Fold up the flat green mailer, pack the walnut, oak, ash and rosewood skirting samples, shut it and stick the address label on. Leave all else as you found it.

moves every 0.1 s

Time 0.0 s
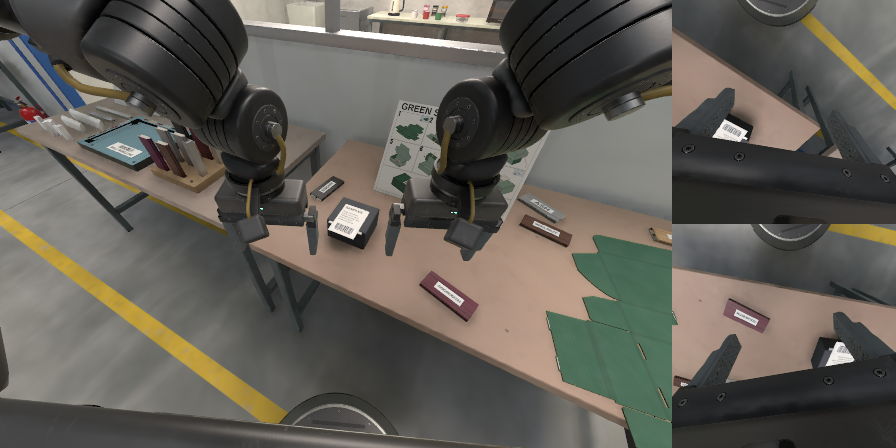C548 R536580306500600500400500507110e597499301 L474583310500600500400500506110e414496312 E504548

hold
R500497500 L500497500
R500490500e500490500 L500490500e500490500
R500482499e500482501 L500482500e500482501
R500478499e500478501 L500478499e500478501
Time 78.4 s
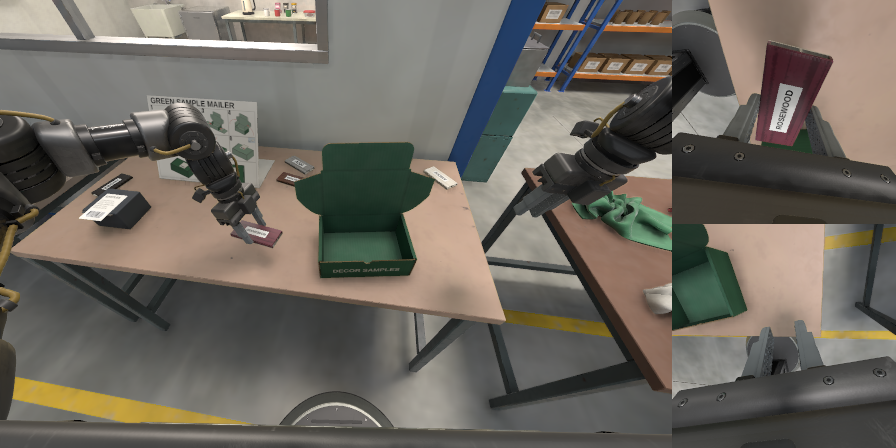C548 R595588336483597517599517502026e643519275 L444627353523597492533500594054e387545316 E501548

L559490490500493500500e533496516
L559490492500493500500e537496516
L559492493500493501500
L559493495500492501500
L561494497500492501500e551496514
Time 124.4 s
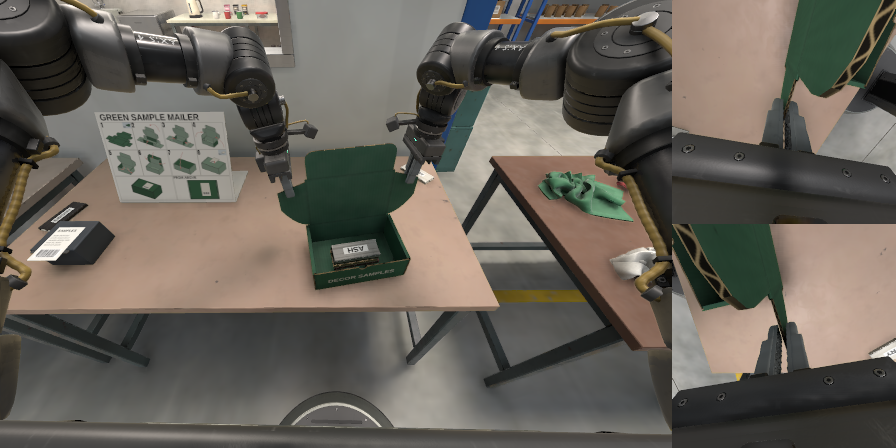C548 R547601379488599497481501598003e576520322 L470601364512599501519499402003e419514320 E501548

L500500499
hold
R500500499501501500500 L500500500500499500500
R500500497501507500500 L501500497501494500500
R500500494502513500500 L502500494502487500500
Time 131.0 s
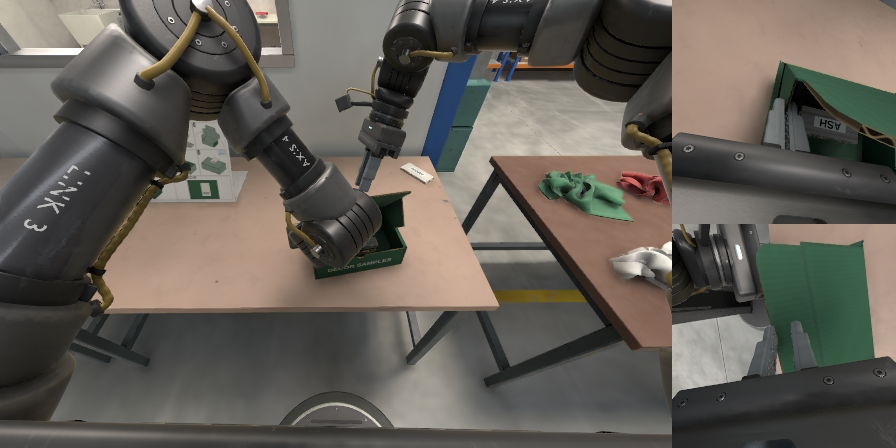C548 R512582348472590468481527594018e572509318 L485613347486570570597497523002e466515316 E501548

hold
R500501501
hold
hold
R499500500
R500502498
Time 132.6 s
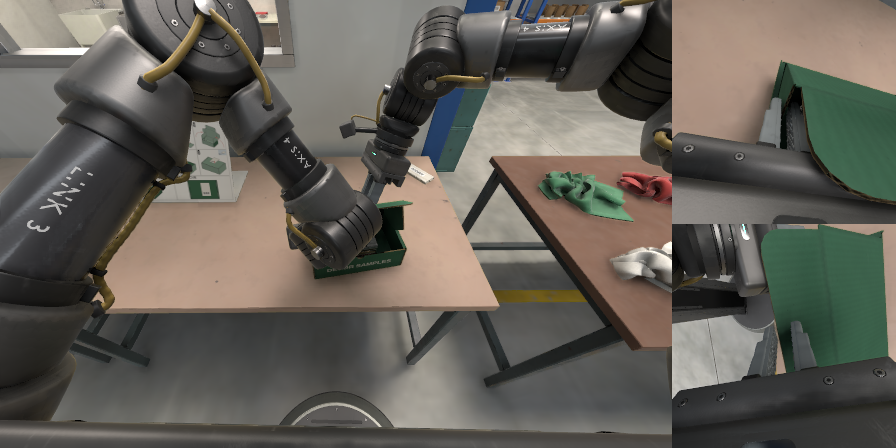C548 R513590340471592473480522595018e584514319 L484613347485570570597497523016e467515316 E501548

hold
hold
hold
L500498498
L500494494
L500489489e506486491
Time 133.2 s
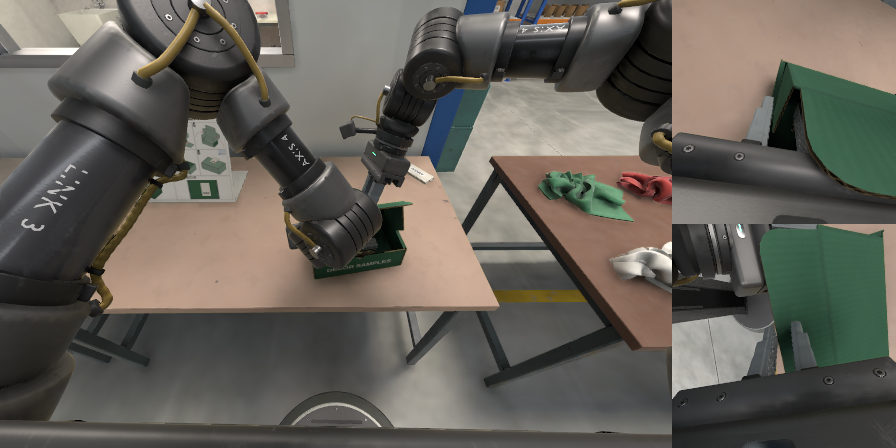C548 R513590340471592472480522595018e583515319 L484612346486571569597497523026e466514315 E501548

L500485485e512478484
L492485485e504475486
L477487490499499499500e486479494
L470487501497499496500
L475485514494500493500
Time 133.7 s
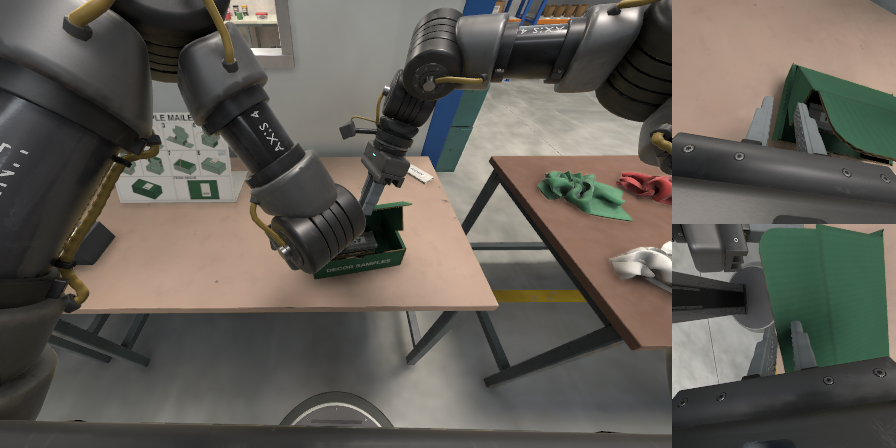C548 R513590340471592472480522595018e583515319 L477605341487572568597495524026e461503311 E501548

L488487527491501490474
L503493538489504487500
L515502545487509485500e422523514
L522513547487513484500e436536515
R501501499498500500500 L526523544489517484500e453547516
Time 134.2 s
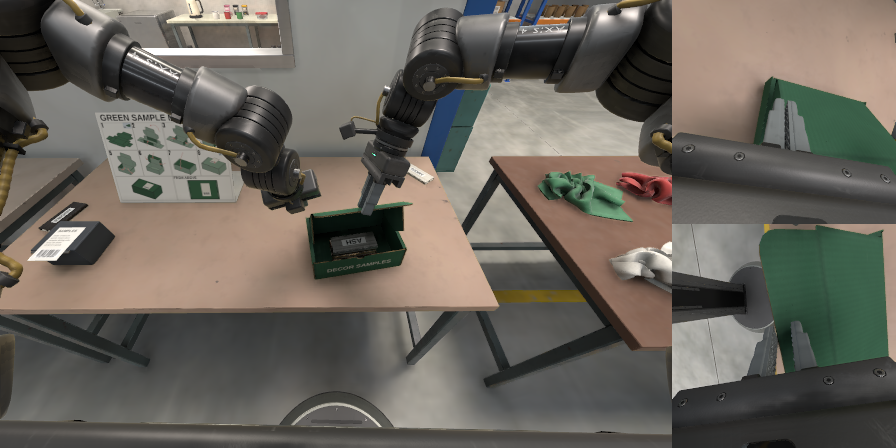C548 R513591340471592473480522595018e584515319 L479604361512585551596476516000e421509318 E501548

R501502497495500499500 L528530541490521484500e469553516
R501503497493500498500 L529533537492523485500
R501503496492500498500 L530535535494525485500
R501502497494500499500 L528534530496524486500
L527532523499520488500
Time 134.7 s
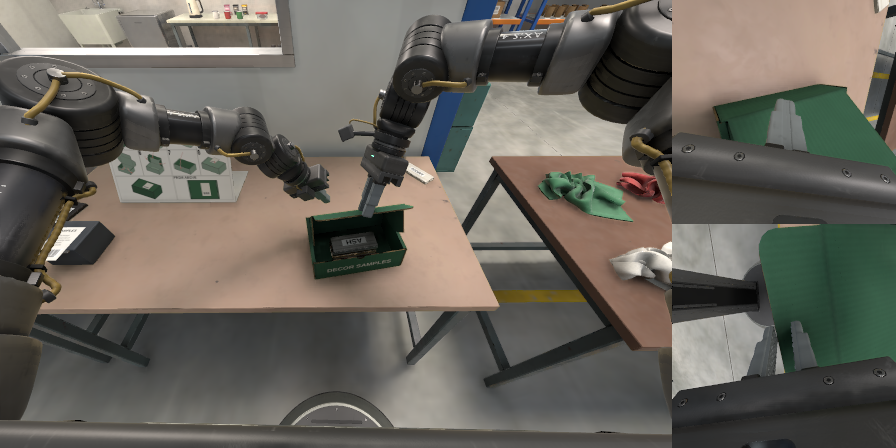C548 R514591338473589463481533592019e580516320 L494621381551582526586452483000e414537326 E501548

R501500498499500500500 L526529514500514491500
L526526504500508494500
R500500499 L524522498501504497500
L519517496
L512510497
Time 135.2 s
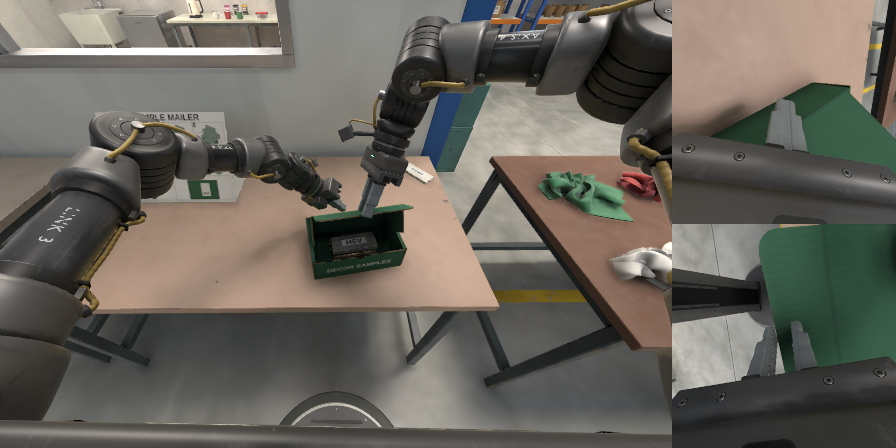C548 R514591338473589462481534592018e579516320 L505634384562577518578444470000e423552329 E501548

L506504498
L502501499
hold
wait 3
R501500499
hold
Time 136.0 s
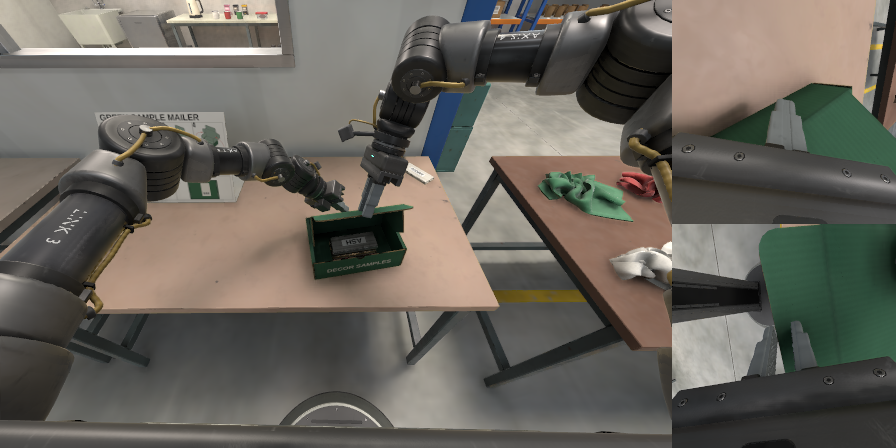C548 R514591338473589462481534592018e579516320 L507635384562577518578444470000e425553329 E501548

hold
hold
R500502501500501500500 L502500496500501500500
R500503502 L504500493500502500500
R500505503500501500500 L503500495
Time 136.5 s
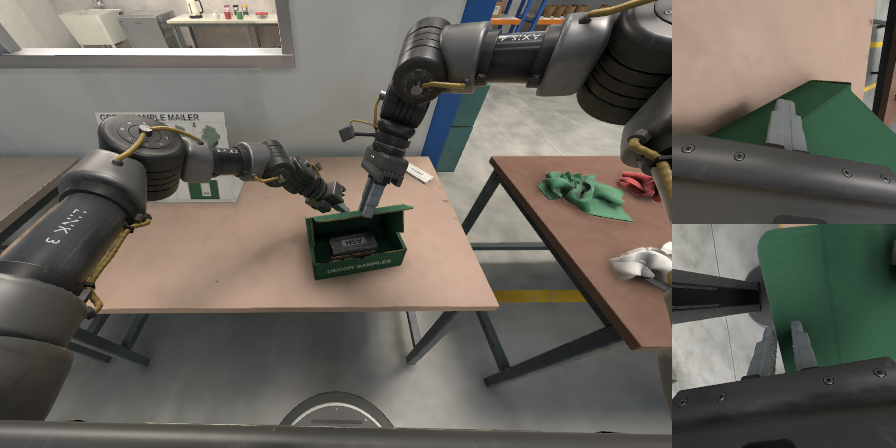C548 R514592338473588462481534592019e579516320 L507635383562577517577444469000e425553329 E501548

R500507504502501500500
R500510503510501501500
R500512501518500503500
R501513499524500504500
R501513500526501505500
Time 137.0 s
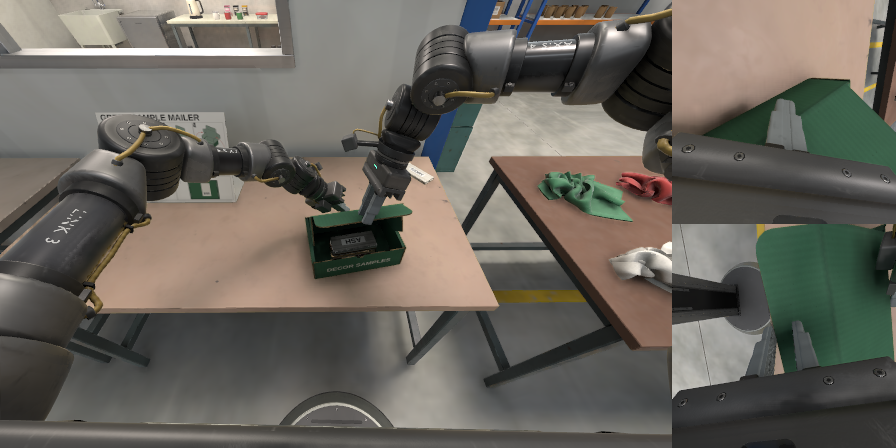C548 R514595338469594482480512597021e589518319 L507634383562577518577445469000e425553329 E501548

R501513501526501505500
R500514502526500505500
R500514503526500505500e516506496
R500514503526500505500
R500515502522501504500
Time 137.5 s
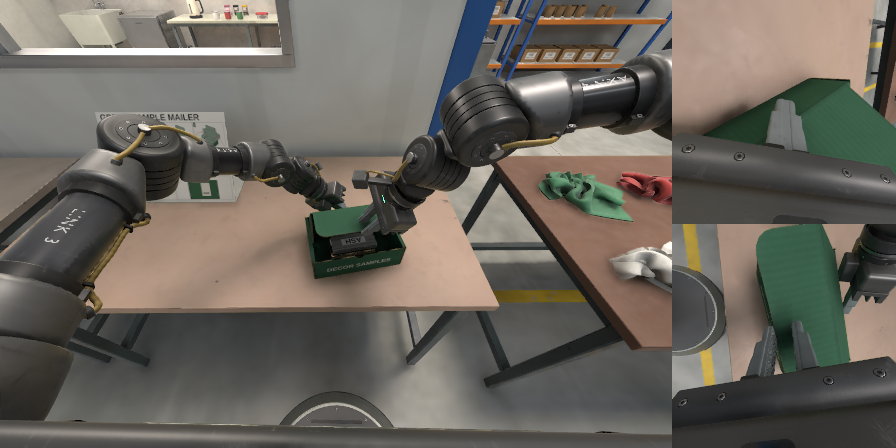C548 R514601337460588526482464592020e600521316 L507634383562577518577445469000e424552329 E501548

R500518501517501504500
R500521501510500502500
R500523501
R500525502
R500525503
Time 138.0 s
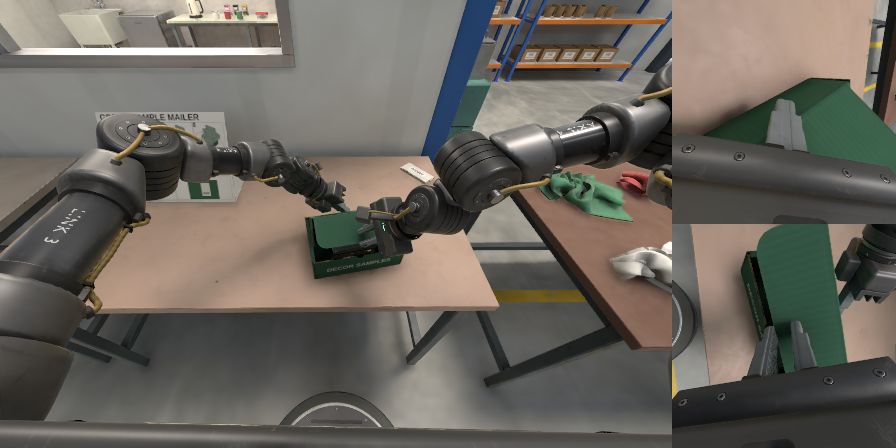C548 R514610337458581540483449584018e600531319 L507634383562577518577445469000e424552329 E501548

R500523504
R500522505
R500521505
R500521504e500515502
R500520501
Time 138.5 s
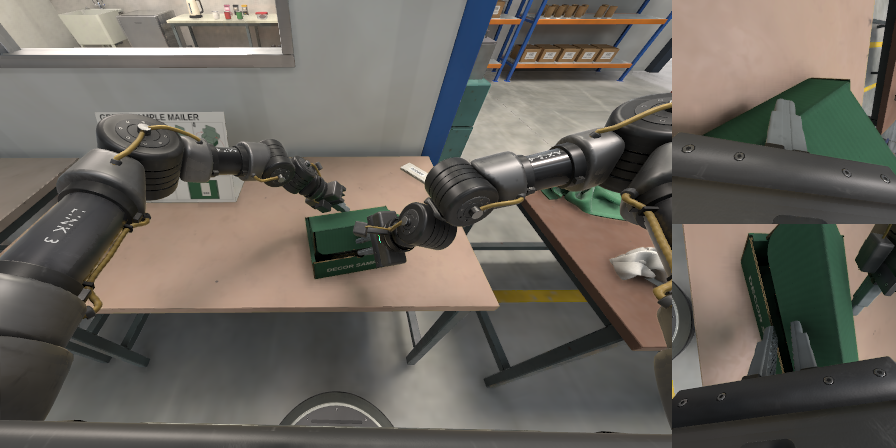C548 R514623339457581540483449585018e601542321 L507634383562577518577445469000e424552329 E501548

R501520498
R501518495
R502516495
R501510497
hold
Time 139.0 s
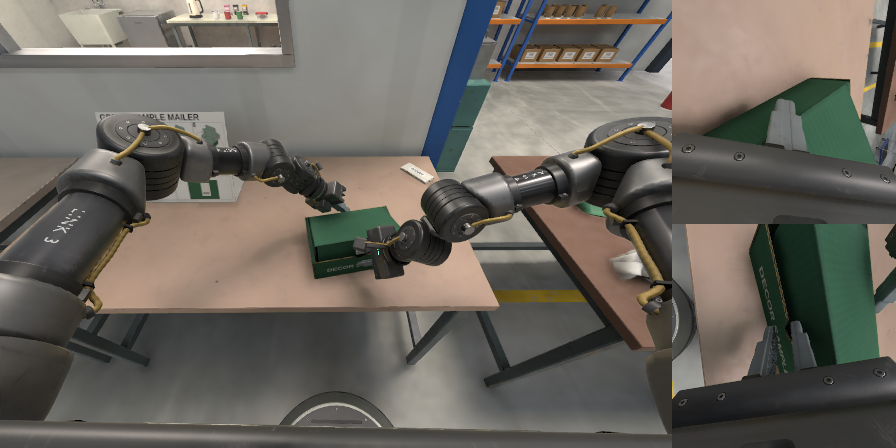C548 R514631337458581540483450585018e601549321 L507634382562577517577445469000e424552329 E501548

hold
hold
R502495493498500500482
R503487487495499499500
R502473491490499498500
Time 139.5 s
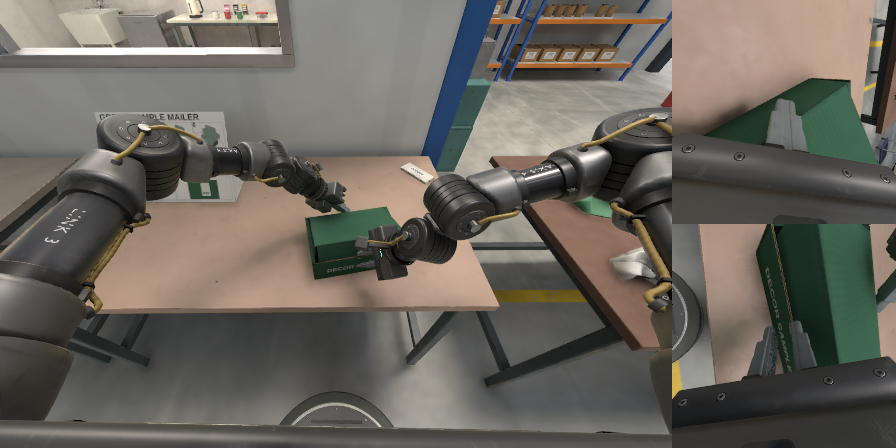C548 R515627333458584535482454587012e601545321 L508634382562577517577444469000e424552329 E501548

R499462499486500497500
R497463511484500496500
R495471520484500497500
R495486527488500498500e489485501 L500500500
R495503527494500499500
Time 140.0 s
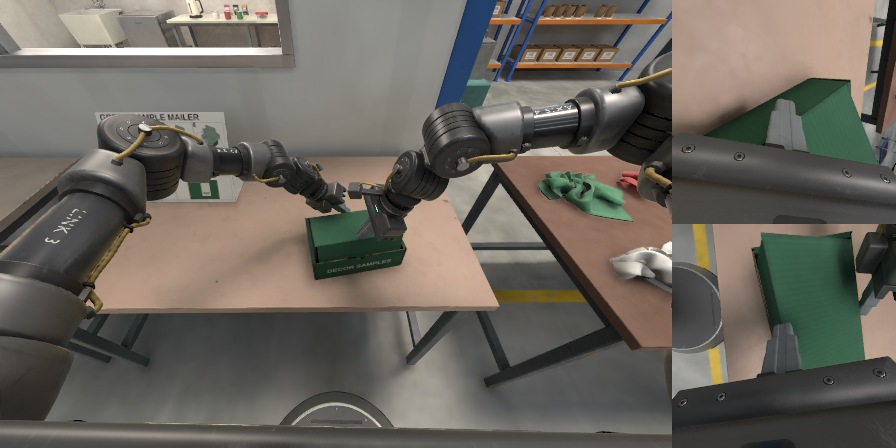C548 R513613342463592514480478595000e597529320 L508635382562577517577444469000e425552329 E501548

R497516517
R498523506
R500526499500500500500
R501528496
R501525497
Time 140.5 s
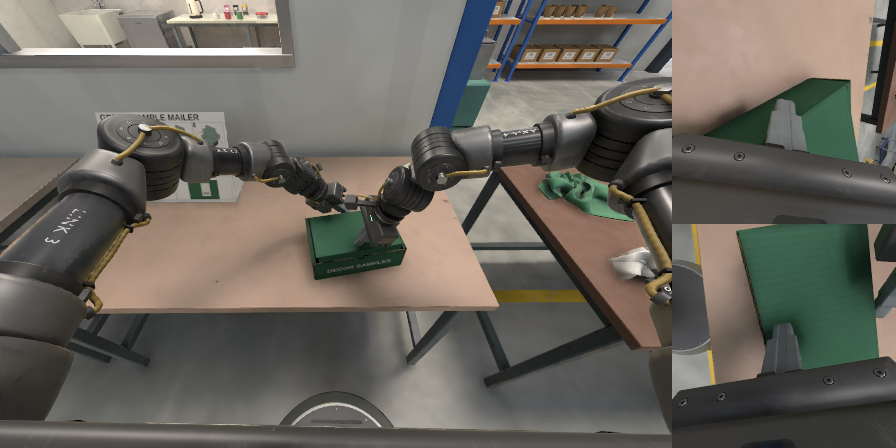C548 R512626344463592512480479596000e594538323 L508635382562577517577444469000e425552329 E501548

R501519499
R501514499
R501510500
hold
R500503500
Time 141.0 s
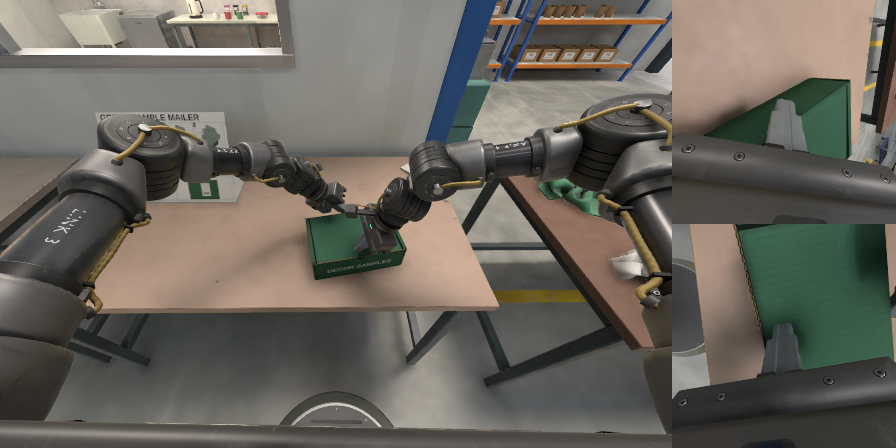C548 R513631344462592513480479596000e594542323 L508635382562577517577444469000e425552329 E501548

hold
hold
R501495499 L499493502
R504487498 L496485504499499500539
R515483494 L484481504499497499500
R529484488 L470483501499494498500e470485495
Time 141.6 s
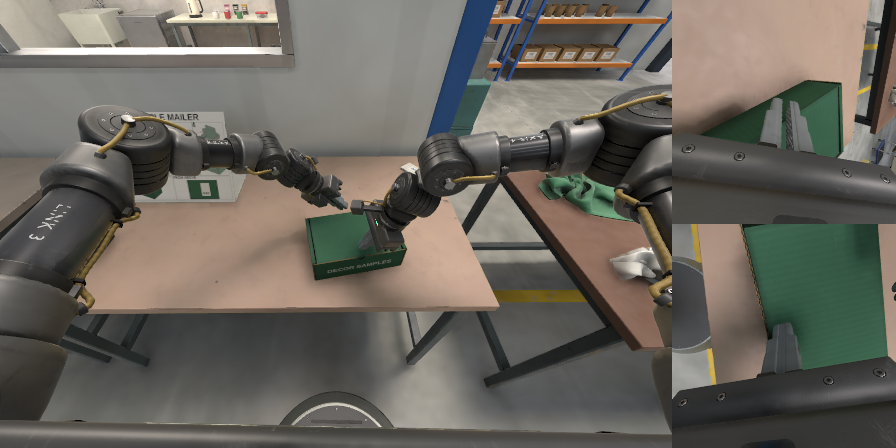C548 R517626342463592513480479596000e597539321 L503629383562576518578443472014e421549328 E501548

R543489483 L454488499498491497500
R551496479e550494473 L445493496497489497500
R557499477 L439496493496488496500
R555499478 L439497491496488496500
R547500481 L439498489496488496500
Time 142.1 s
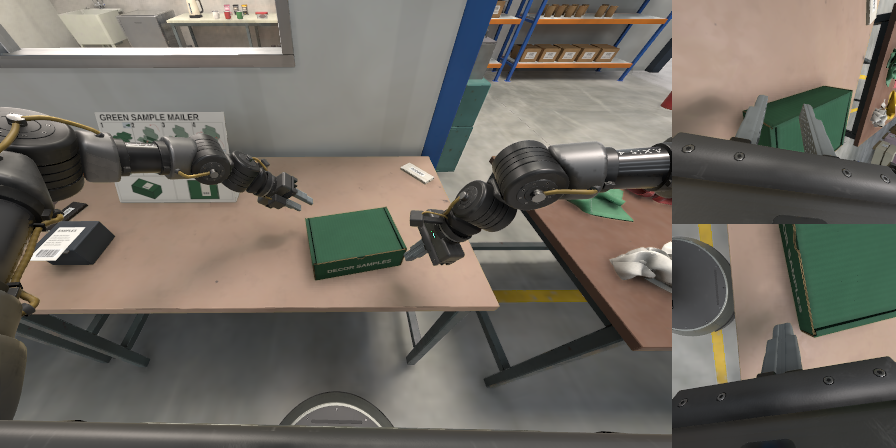C548 R545624331462592513480478596000e624537306 L472625380562573527577437492039e394546320 E501548

R535500486 L438499488496488496500e449499471
R518501493 L439500487495488496500e453498469
R506501498 L438501486495488496500e455501466
L438501484495488496500e456504462
L438501483495488495500e458503459
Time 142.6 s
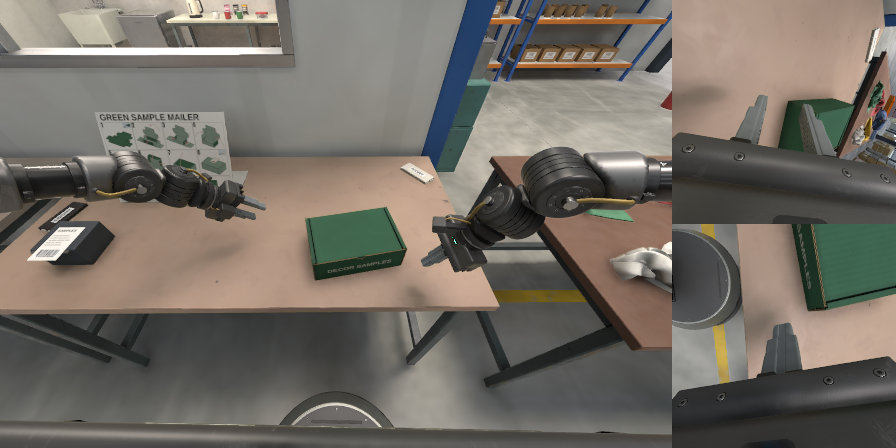C548 R552624329463592513480479596000e632538299 L439625371561571535571432515039e368546302 E501548

L439500483496488495500e462502458
L441500483496488496500e467507458
L440501482495488496500e470511456
L439501483495487496500e473509456
L439501483495487496500e478504459
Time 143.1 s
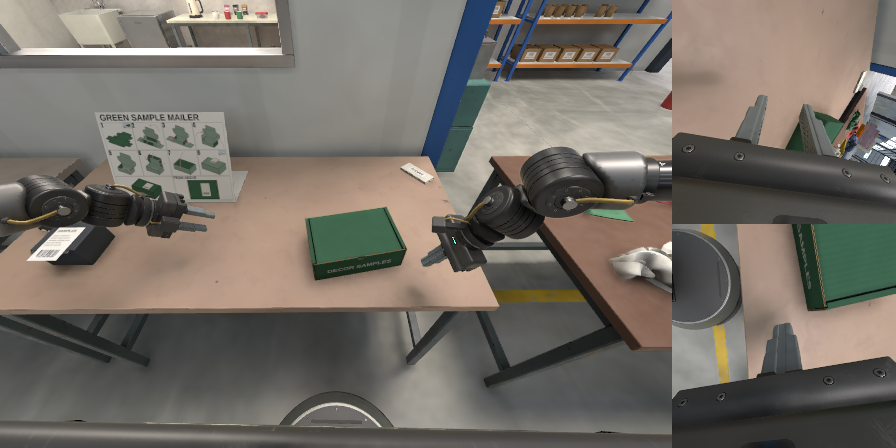C548 R552624329463592513480479596000e632538299 L406626362557569544559428537039e350550278 E501548

L440500483496488496500
L440500482496487496500
L439501482496487496500
L439501483496487496500
L439501483496487496500
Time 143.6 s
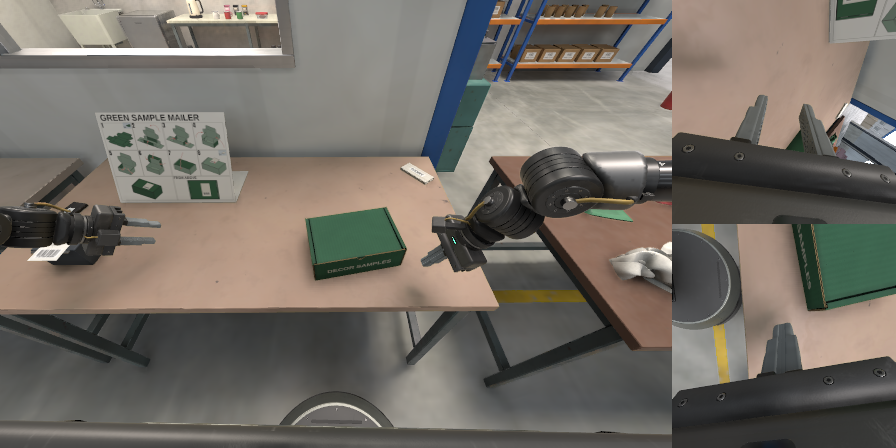C548 R552624329463592513480479596000e632538299 L373626352551569552542427554039e343553258 E501548

L439500483496487496500
L439500482496487497500
L440500483496487497500
L440500483496486497500
L438500482497486497500
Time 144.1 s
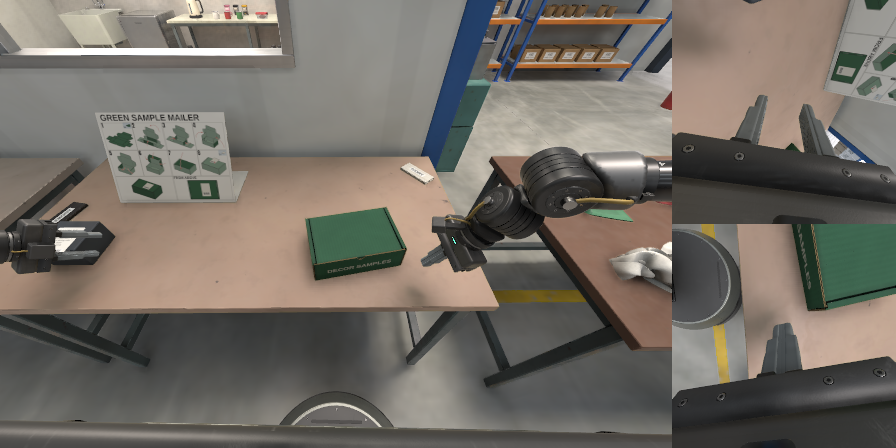C548 R552624329463592513480479596000e632538299 L343626343543569558524429567039e341554247 E501548

L438500482497486497500
L438500481497485497500
L441499482498485498500
L451499484498488499500
L464499488499491499500
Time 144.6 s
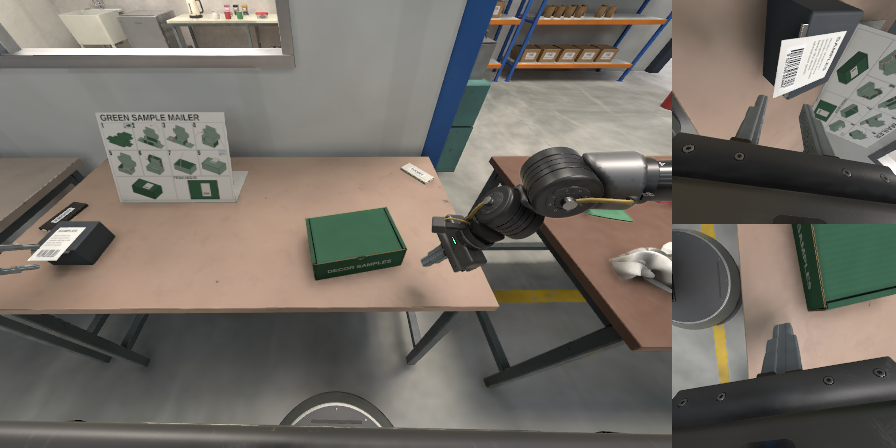C548 R552624329463592513480479596000e632538299 L310626332530570565501432573039e341555247 E501548

L481500494
L494500499500498500500
L500500501
hold
L500501501
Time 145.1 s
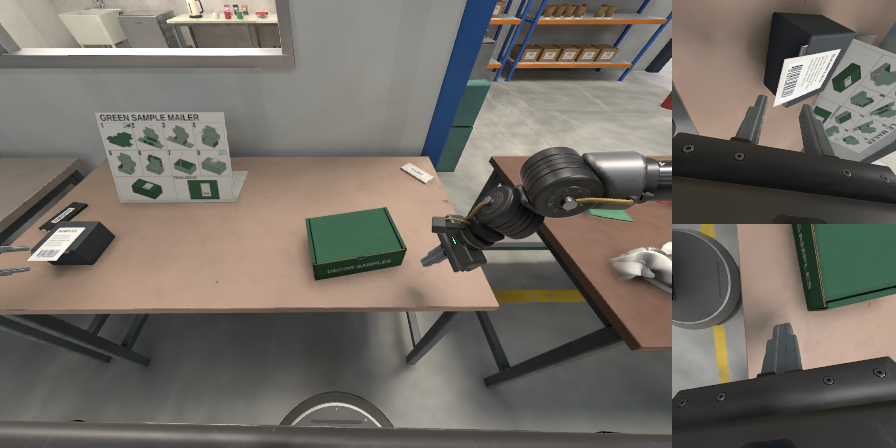C548 R552624329463592513480479596000e632538299 L307626331528570566498432573039e341555247 E501548

L500504504
L500509508
L499514512
L498517515
L499513519
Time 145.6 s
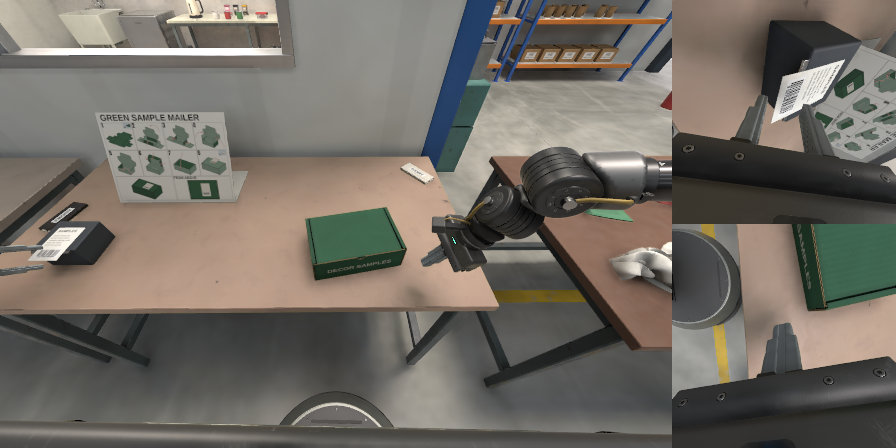C548 R552624329463592513480479596000e632538299 L306632337528570565499432573039e342558254 E501548

L500506520500500501491
L500494513
L500486503
L500488500
L500495498
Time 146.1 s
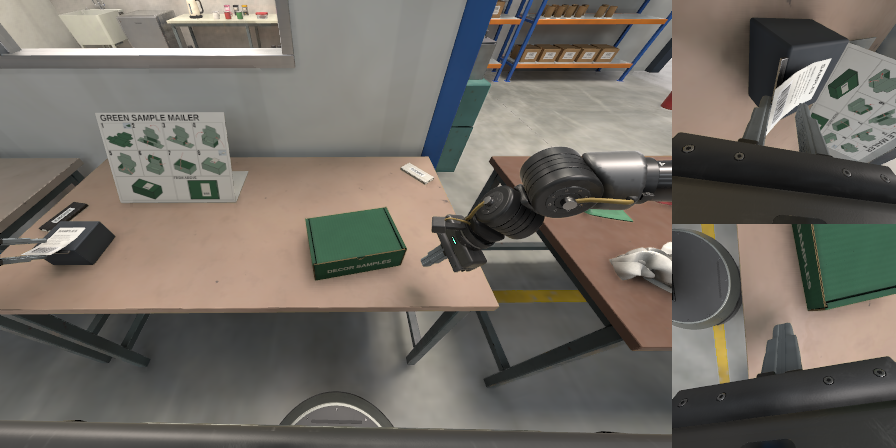C548 R552624329463592513480479596000e632538299 L306629341528570565499432573030e343558259 E501548

hold
L500500500500500499470
hold
L501500500500500500500
hold
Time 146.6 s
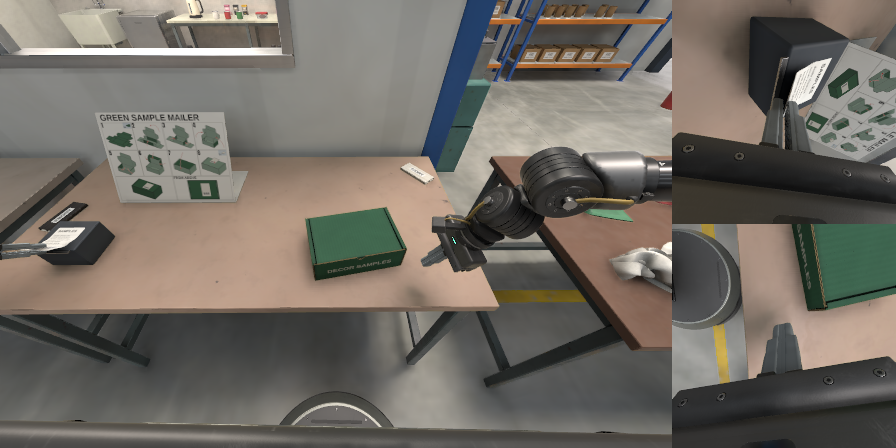C548 R552624329463592513480479596000e632538299 L306629341528570565499432573005e343558259 E501548

hold
hold
L500498500
L500492502
L500485504
